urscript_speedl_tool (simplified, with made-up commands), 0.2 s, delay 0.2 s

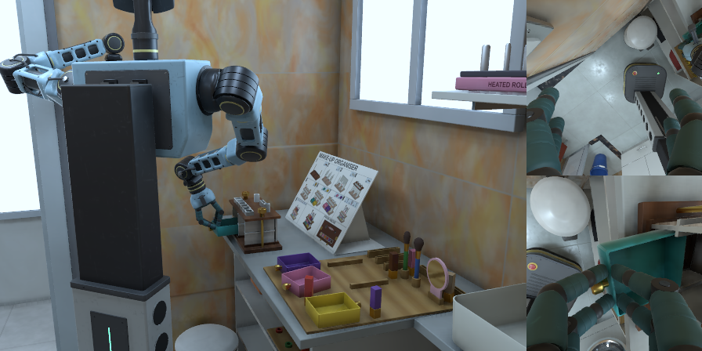R -175 509 1542, 38 92 8, 90 -39 21, 0, tips 18 -13 129, 19 3 129, -19 8 130, -19 -7 128. L -497 117 1588, 0 100 0, 93 0 -36, 112, tips 19 66 131, 19 -66 131, -19 -66 131, -19 66 131. Base. Camera 568, 0 21 98, 100 1 0

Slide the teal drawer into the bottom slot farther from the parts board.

right: speedl(in_tool([-0.005, 0.065, 0.030, 0.00, 0.00, 0.00]), a=5)
right: rq_move(255)
right: set_thumb([0.000, 0.000, 0.000])
right: set_index([0.000, 0.000, 0.000])
right: set_middle([0.000, 0.000, 0.000])
right: set_ring([0.000, 0.000, 0.000])
left: speedl(in_tool([-0.002, 0.000, 0.000, 0.00, 0.00, 0.00]), a=5)
left: rq_move(0)
left: set_thumb([0.000, 0.000, 0.000])
left: set_index([0.000, 0.000, 0.000])
left: set_middle([0.000, 0.000, 0.000])
left: set_ring([0.000, 0.000, 0.000])
set_base([0.000, 0.000, 0.00])
